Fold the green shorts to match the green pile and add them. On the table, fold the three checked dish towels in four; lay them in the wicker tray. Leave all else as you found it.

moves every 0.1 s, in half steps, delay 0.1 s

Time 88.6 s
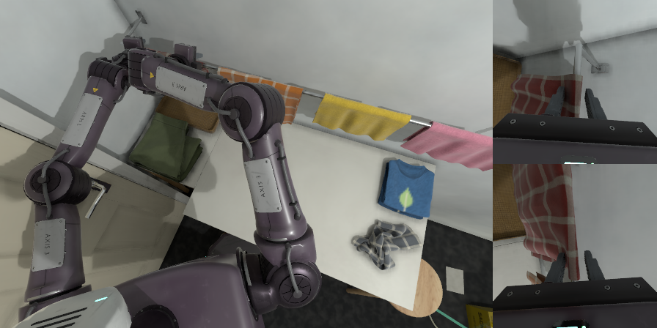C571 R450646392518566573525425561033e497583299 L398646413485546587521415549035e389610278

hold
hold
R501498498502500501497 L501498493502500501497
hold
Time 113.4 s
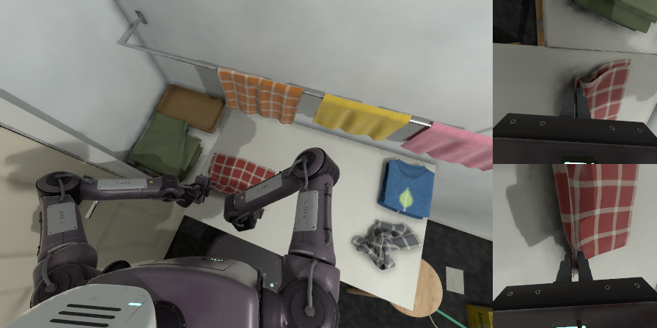C571 R491743287517590541535456583009e533637289 L439744310517590540535456583002e360640282

hold
hold
R500498497 L500500497
hold
R497498492 L495500490
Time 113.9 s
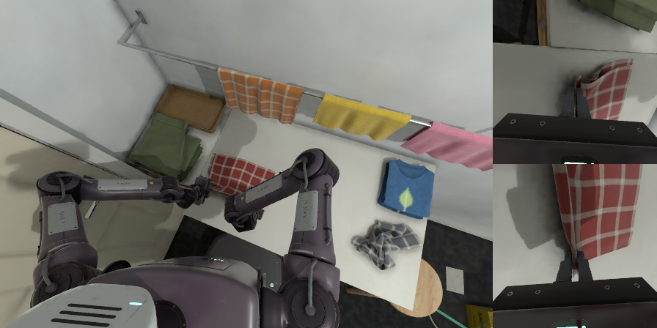C571 R491744286517590540535457583009e533638289 L439745309517590540535457583002e360639282

R496498486 L492498482
R495500482e486504501 L492498479
R495500482 L490500481
R496498483 L490500481
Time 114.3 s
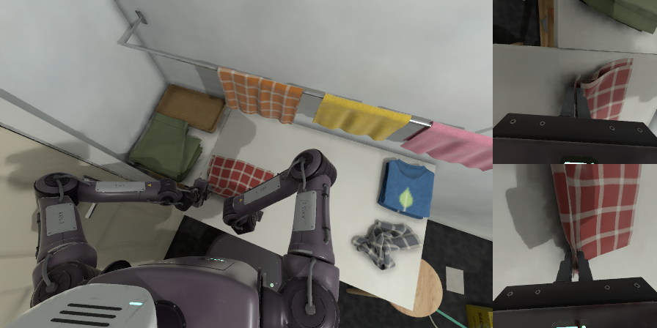C571 R490744284517590540535457583009e531639289 L437745306517590540535457583002e359639280

R495502485500500500521 L492500482500498500528
L495500488
hold
R501500498
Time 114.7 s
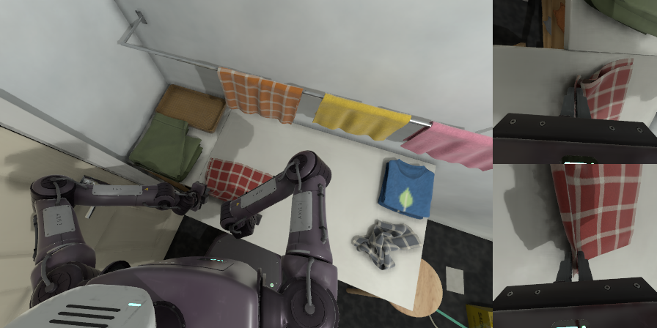C571 R489745282517590540535457583016e529641289 L435745303517590540535457583002e357639279

L501498498
hold
hold
hold
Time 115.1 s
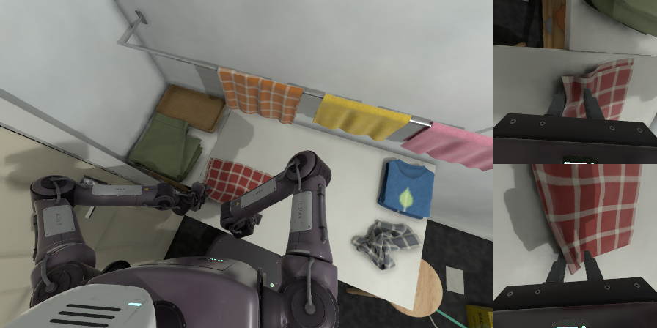C571 R489745282517590540535456583030e529641289 L435745303517590540535457583030e357639279

hold
hold
L503500500
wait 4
R493486483 L495486482
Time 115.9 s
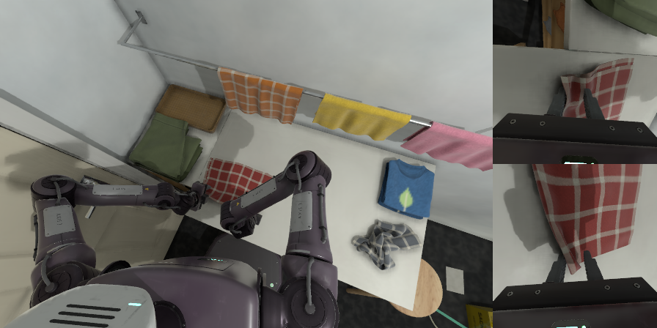C571 R489745282517590540535456583030e529641289 L435745303517590540535457583030e357639279

R488474468e468496506 L488474468
R489466467497498500500e461472514 L488466468499496502500
R494460476494494500505e476452516 L494462476494488500505
R502460486490492502500e497438513 L501462487492480501500
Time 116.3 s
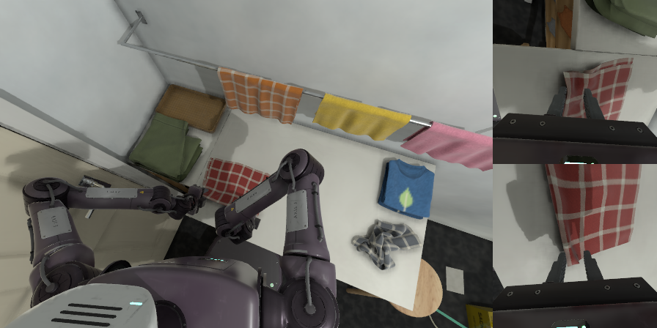C571 R487740277516590539535457584030e523639291 L433740298516590540534457584030e354637277

R509462492489490504509e516430512 L505464494489476501508
R514462499487490502500e539438504 L507464495486474501500
R516460500487490502504e555446498 L507464495486472501504
R517462504486490504500e570446490 L507464498486470501500
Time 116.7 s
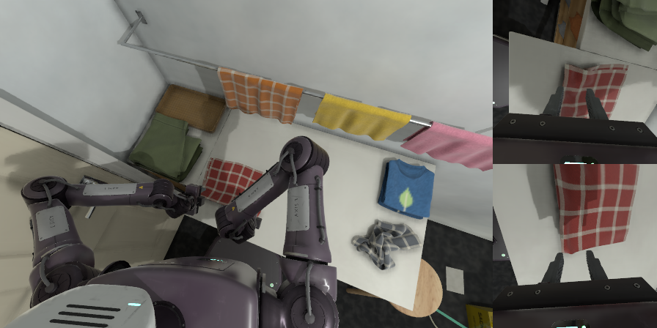C571 R488731275512594533529465589039e526625293 L433732296510593534518465592038e355638278

R521462510486488504504 L507466498486472501504
R525462517489488504500e587456473 L508468499487472502500
R530464523489490504504e602476459 L509468502487472502503e539480531
R538466533486490504500e604476448 L513468506486472501500e539464534
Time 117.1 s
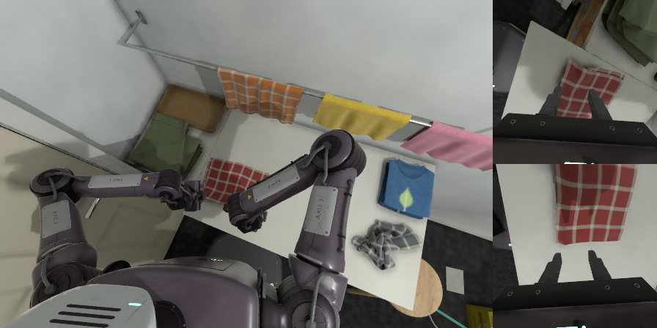C571 R492724277508596526523473594046e542614289 L435726296504596527501473596046e362636284

R543466542486488504503 L516472509486472501504e536462532
R549466553489488504500e586480437 L516474512486472501500e537462527
R554468560489490504500e576496437 L515476513486474501500e533462523
R547476552490492502500e551496454 L515480513489478501500e528470519
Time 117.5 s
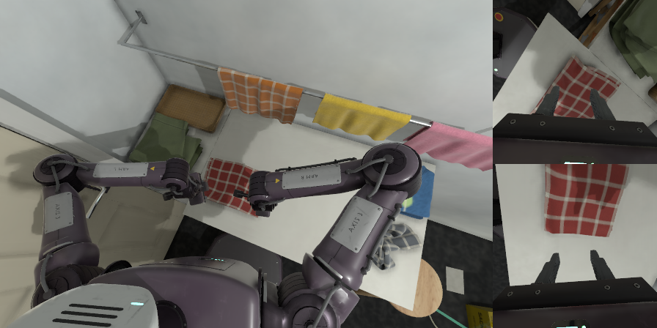C571 R502715288503599515514484598053e564609276 L438719298498599516477484596053e370628290

R534482540494494500500 L511486509494486500500e519480511
R517490520497496500500 L505492504497494500500
R503496505500498500503 L500498500498498499500
hold
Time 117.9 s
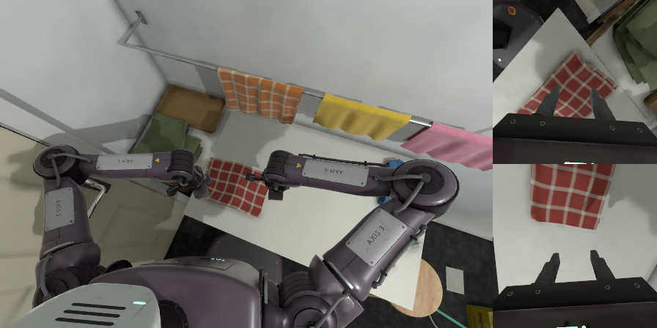C571 R510712297500600510510490599053e571608269 L441716301496599510466490594053e374623293

hold
hold
hold
hold
hold
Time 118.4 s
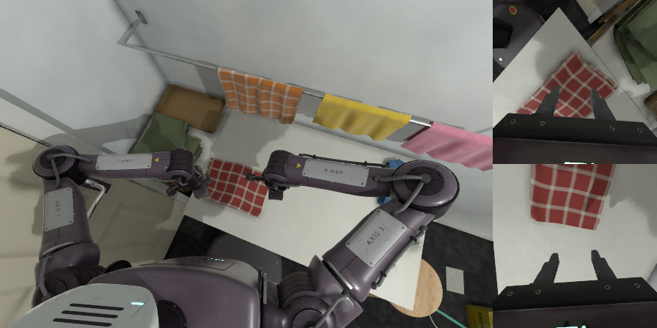C571 R510712297501599510510490599056e571608269 L441716301497600509466490593053e374624293

hold
R497498497 L497498497
hold
L497500497
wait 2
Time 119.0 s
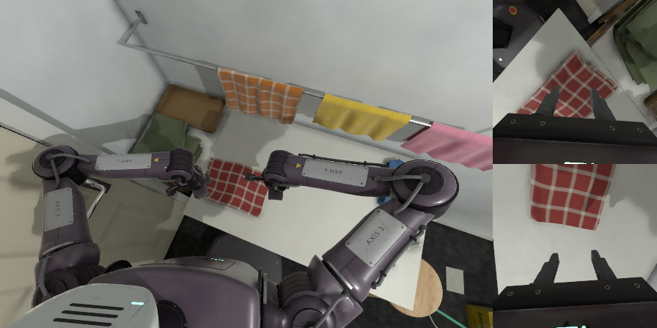C571 R510712297501599510510490599056e571608269 L440716301497600509466490593053e373624293

R484504510498492499500 L507502495501494498500e510498504
R469508521498484499497 L515506492503488497500e518494507
R455512530498476499500 L519510490502484494500e519488509
R449516538498470499500 L523512486502482494500e526490510
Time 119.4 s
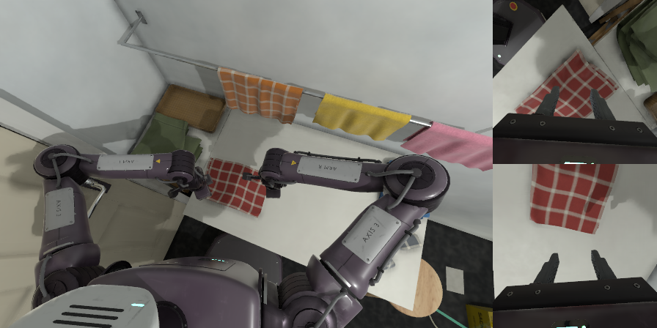C571 R507713299501600509504491599056e568608272 L442717300497599510462490592053e375623294

R447516536498468499500 L523514486502480494500e522500508
R450516533498470499500 L523516486504480493500e517512504
R451518532498470499500 L523516486504480493500e511524502
R454516534500468500500 L523514488504480493500e511522502
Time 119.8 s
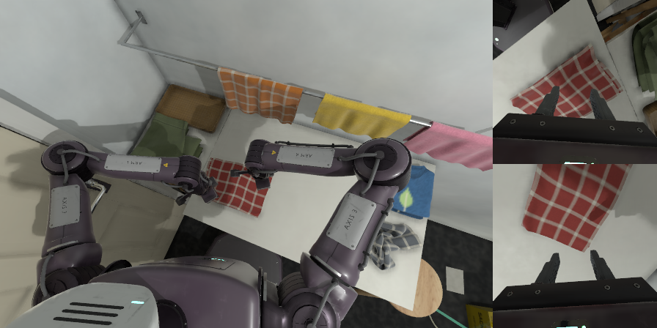C571 R496717308500600507480493598053e556609282 L447720298500599512448490585053e380623295

R458518530500468500500 L522516490502478494500
R459520528498468499500 L519516490502478494500
R462520525498468499500 L520516489504480493500
R463520524498468499500 L519518490505480494500
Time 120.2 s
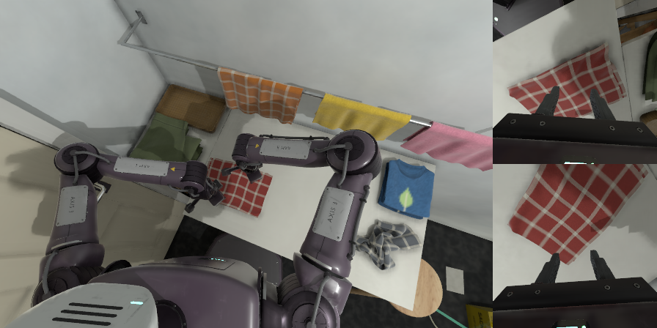C571 R486721315499600506457494590053e545611288 L452724296503599514434491575053e383628296

R467520522498470499500 L516518490504480493500
R470520522498470499500 L515518492504480493497
R473520519498468499500 L512518492502480494500
R474522517498468499500 L512518492502480494500
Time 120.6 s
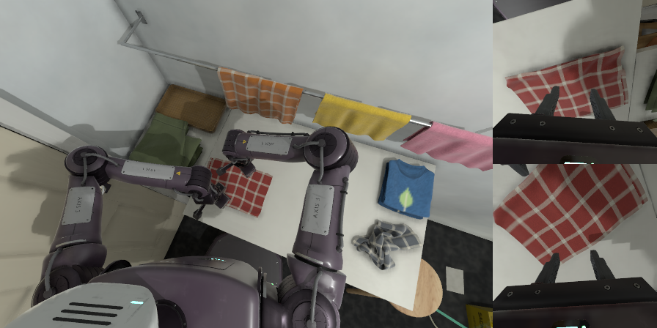C571 R479726321499600504436496577053e535614291 L456728294506598518423493563053e385633296

R478522516500470500500 L512518495504480493500
R481522513500470500497 L511520494504480493500
R485522508498468499500 L508520494505480494500
R489522506498468499500 L507520495505480494500e505516497
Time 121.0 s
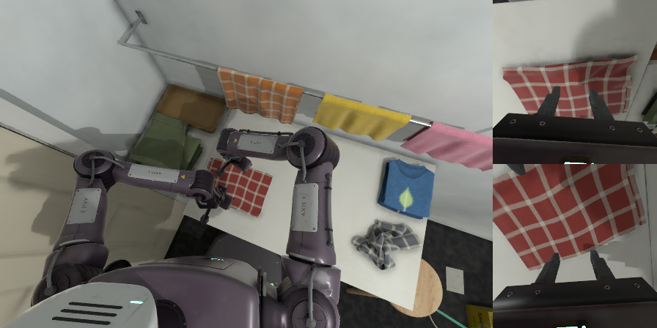C571 R473731325499600502420498560053e526617293 L458733293507597521414496550050e387637295

R490522505498468499500 L505520497502480494500e503514497
R493524502498470499500e477524502 L504520498502480494500e500518494
R497524500498478499500e489530501 L501520498502484494500e501514493
R500524500500484500500e493530499 L501522498503490497500e500514494
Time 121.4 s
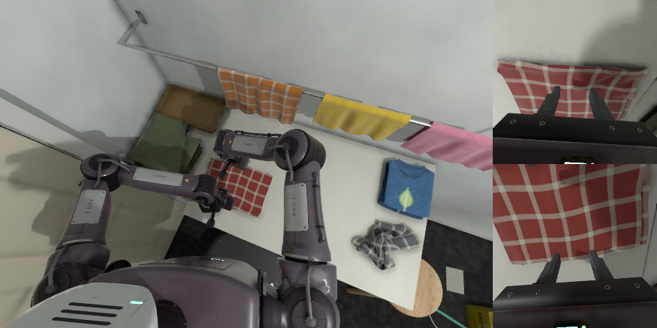C571 R471737326500600500408500538050e520620294 L460737293508597525407499536050e388641294

R500524497e494532498 L503522497501494498500e498516496
R500526497500498500500e494532498 L501522498e500512497
R501528498e490528496 L500524497e498508499
R501526498 L500524497
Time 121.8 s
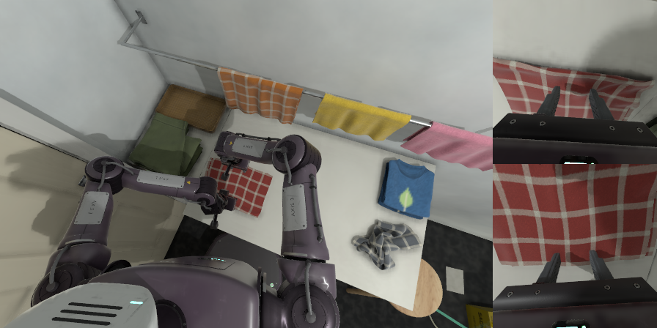C571 R471743326500600500405500531050e520626293 L460743293508596526405500531050e388645293

R501520498 L500520497
R500514497 L501512498
R500506497 L501506498
hold
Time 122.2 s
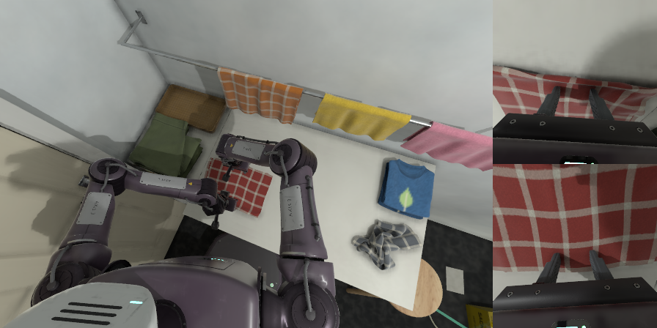C571 R471748326500600500405500531050e518630293 L460747293508596526405500531050e388646292

hold
hold
R500504497500500500490 L501506498500500500490
hold
hold
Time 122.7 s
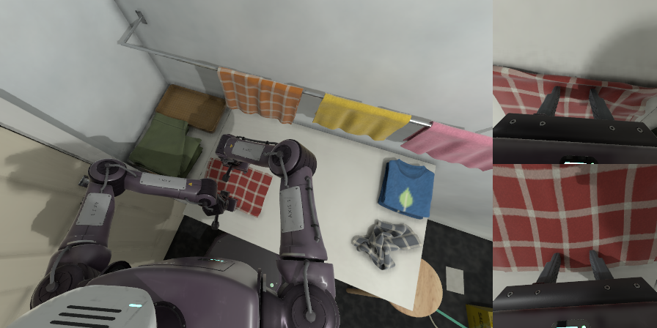C571 R471748326500600500405500531050e518630293 L460747293508596526405500531050e388646292

hold
hold
hold
R503504497499500502490 L498506499500500500490
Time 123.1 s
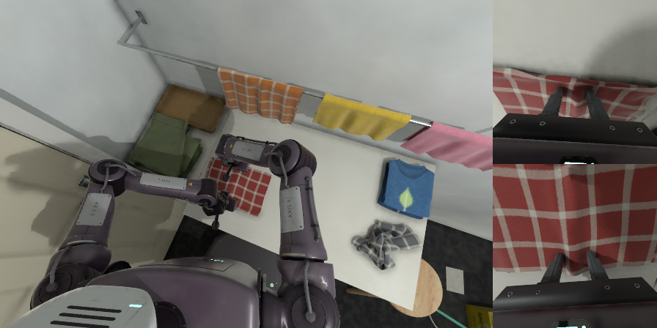C571 R471748327500600501405500531041e518630293 L460747293508596526405500531041e388647292

R503504497499500502490 L498506499500500500490
R501504496
hold
R501504496500500500490 L498506499500500500490
R501504496500500500490 L498506499500500500490
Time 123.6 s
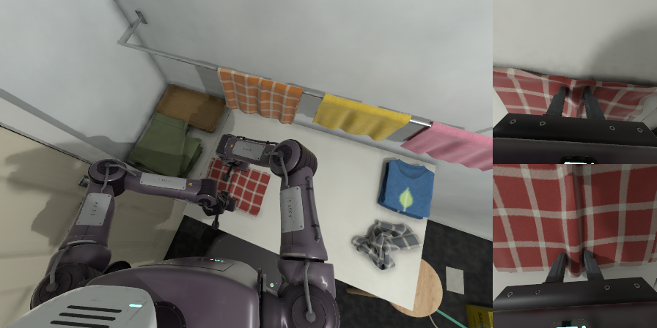C571 R471748327500600500405499531031e518630293 L460747293509596527405500531032e388647292

R501504496498500499490 L498506496499500502503
hold
R501504496500500500504
hold
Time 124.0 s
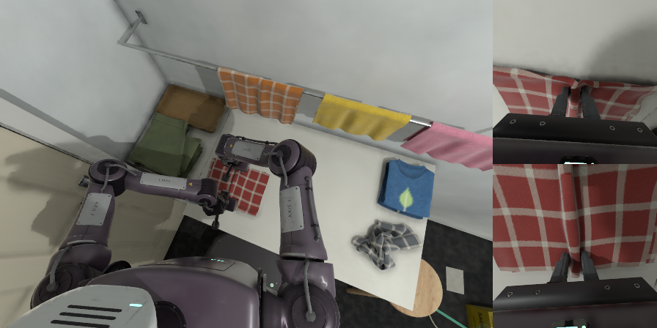C571 R471748327500600500405500531021e518630293 L460747293508596526405500531022e388647292

hold
R503504497499500502490 L498506499500500500490
R503504497499500502490 L498506499500500500490
R501504496498500499490 L497506497500500500490
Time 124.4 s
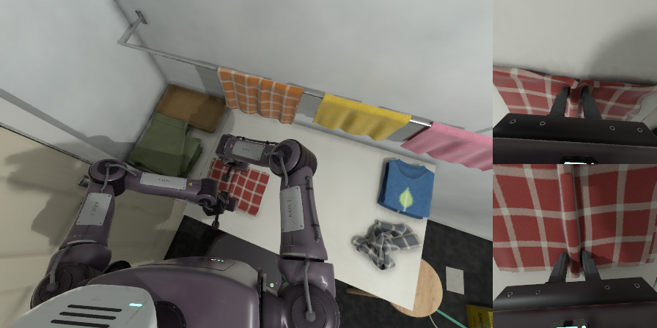C571 R471748327500600501405499531025e518630293 L460747293509596527405500531025e388647292

hold
hold
hold
R503504497499500502492 L500506497499500502492
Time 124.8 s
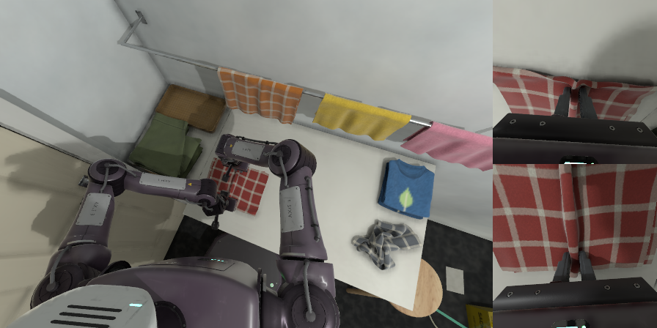C571 R471748326500600500405500531015e518630293 L460747293509596527405500531016e388647292

R503504497499500502492
R501504496500500500492
hold
hold
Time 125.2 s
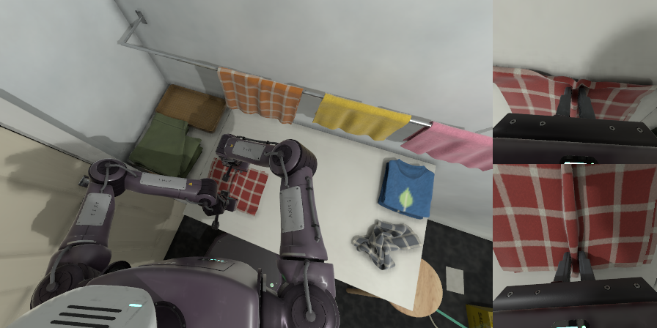C571 R471747326500600500405500531011e518630293 L460747293508596527405500531012e388647292

L500506497500500500504
R500504497500500500494 L500506497500500500490
hold
hold
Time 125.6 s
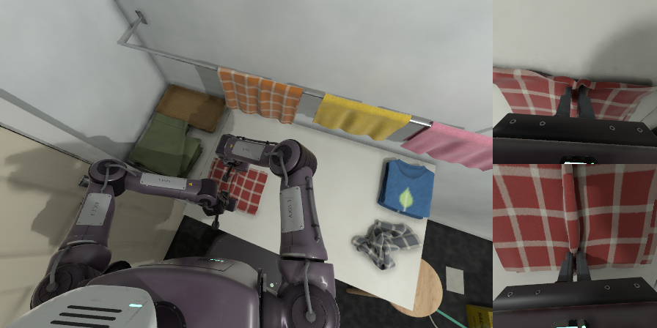C571 R471747326500600500405500531005e518630293 L460747293508596527405500531012e388647292

R500504497
hold
R500504497499500502490 L498506499498500499495
L498506499498500499495
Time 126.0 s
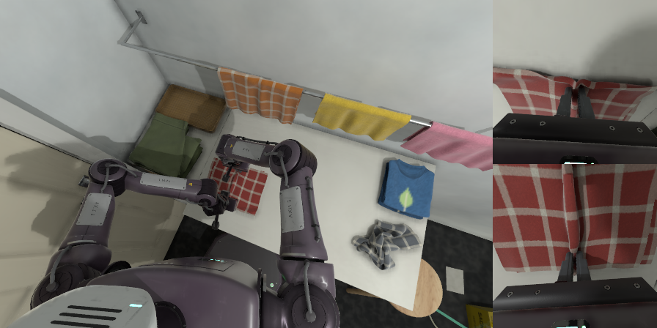C571 R471747326500600500405500531005e518630293 L460747293508596527405500531011e388647292

R500504497500502500500 L498506496500500500495
hold
hold
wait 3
R500490497 L498492499
